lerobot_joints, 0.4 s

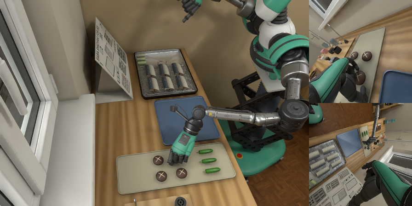R joints 124 10 -59 73 85 -98 -56, 535 33 419, 70 -22 -69, -16 88 -44, 72, tips 15 -12 123, 15 105 124, 6 43 74, -10 40 66, -21 40 59. L joints 68 73 -61 89 44 -73 75, 568 520 4, 2 1 -100, -59 -80 -2, 33, tips 15 -14 109, 15 -80 110, 6 -44 74, -10 -40 66, -21 -39 60. Torso joints 183. Base. Camera 669 1104 890, -1 -72 -70, -100 1 0
{"right_j1.pos": 123.9, "right_j2.pos": 10.2, "right_j3.pos": -59.0, "right_j4.pos": 73.3, "right_j5.pos": 84.5, "right_j6.pos": -97.8, "right_j7.pos": -55.9, "right_grip.pos": 75, "right_thumb_x.pos": 15.1, "right_thumb_y.pos": -12.1, "right_thumb_z.pos": 123.0, "right_index_x.pos": 15.0, "right_index_y.pos": 105.5, "right_index_z.pos": 123.7, "right_middle_x.pos": 6.1, "right_middle_y.pos": 43.4, "right_middle_z.pos": 74.1, "right_ring_x.pos": -10.1, "right_ring_y.pos": 39.9, "right_ring_z.pos": 66.3, "right_little_x.pos": -21.2, "right_little_y.pos": 39.6, "right_little_z.pos": 59.3, "left_j1.pos": 67.7, "left_j2.pos": 73.3, "left_j3.pos": -61.2, "left_j4.pos": 89.2, "left_j5.pos": 44.3, "left_j6.pos": -72.6, "left_j7.pos": 74.7, "left_grip.pos": 34, "left_thumb_x.pos": 15.2, "left_thumb_y.pos": -13.8, "left_thumb_z.pos": 108.8, "left_index_x.pos": 15.5, "left_index_y.pos": -80.1, "left_index_z.pos": 110.2, "left_middle_x.pos": 6.0, "left_middle_y.pos": -43.6, "left_middle_z.pos": 74.0, "left_ring_x.pos": -10.2, "left_ring_y.pos": -40.0, "left_ring_z.pos": 66.3, "left_little_x.pos": -21.3, "left_little_y.pos": -38.8, "left_little_z.pos": 59.8, "t1.pos": 182.7, "forward.pos": 0.0, "left.pos": 0.0, "turn_left.pos": 0.0}

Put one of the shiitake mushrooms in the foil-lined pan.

{"right_j1.pos": 123.9, "right_j2.pos": 10.2, "right_j3.pos": -58.9, "right_j4.pos": 73.3, "right_j5.pos": 84.5, "right_j6.pos": -97.8, "right_j7.pos": -55.9, "right_grip.pos": 75, "right_thumb_x.pos": 15.1, "right_thumb_y.pos": -12.1, "right_thumb_z.pos": 123.0, "right_index_x.pos": 15.0, "right_index_y.pos": 105.5, "right_index_z.pos": 123.7, "right_middle_x.pos": 6.1, "right_middle_y.pos": 43.4, "right_middle_z.pos": 74.1, "right_ring_x.pos": -10.1, "right_ring_y.pos": 39.9, "right_ring_z.pos": 66.3, "right_little_x.pos": -21.2, "right_little_y.pos": 39.6, "right_little_z.pos": 59.3, "left_j1.pos": 67.6, "left_j2.pos": 73.3, "left_j3.pos": -61.3, "left_j4.pos": 89.3, "left_j5.pos": 44.2, "left_j6.pos": -72.5, "left_j7.pos": 74.9, "left_grip.pos": 27, "left_thumb_x.pos": 15.8, "left_thumb_y.pos": -19.1, "left_thumb_z.pos": 107.0, "left_index_x.pos": 16.1, "left_index_y.pos": -75.4, "left_index_z.pos": 108.1, "left_middle_x.pos": 6.0, "left_middle_y.pos": -43.6, "left_middle_z.pos": 73.0, "left_ring_x.pos": -10.5, "left_ring_y.pos": -40.2, "left_ring_z.pos": 65.7, "left_little_x.pos": -20.6, "left_little_y.pos": -38.6, "left_little_z.pos": 59.2, "t1.pos": 182.7, "forward.pos": -0.2, "left.pos": -0.2, "turn_left.pos": 0.0}
